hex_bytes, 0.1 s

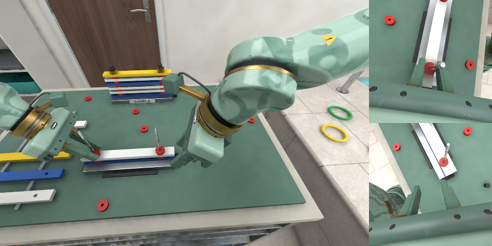R -10 284 185, -46 88 10, 19 -1 98, 41. L -233 346 228, 57 82 5, 7 1 -100, 23. Base. Head -4 46. Camera 424, 0 73 69, 100 0 0

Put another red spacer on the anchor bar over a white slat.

800800800800800800A197FB800807800800800D5B800800800800800
